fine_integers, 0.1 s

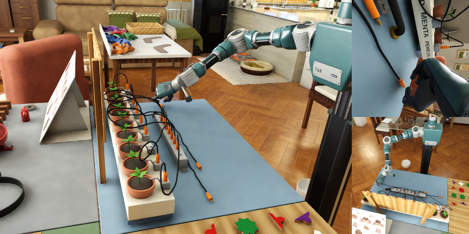R 564 -531 826, -3 -63 -78, 100 -5 0, 10, tips 18 29 107, 18 65 108, 7 44 74, -10 40 66, -22 40 59. Base. Camera 998 841 1414, -32 -85 -42, -94 33 5
56430,-53147,82566,18803,17872,-6644,1016,1767,2930,10670,1761,6497,10773,651,4394,7400,-978,4042,6580,-2169,3953,5923,0,0,0

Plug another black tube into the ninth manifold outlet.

56471,-53159,82067,18798,17872,-6646,983,1694,2902,10639,1727,6509,10764,650,4378,7332,-978,4041,6548,-2153,3955,5929,-3,-3,2
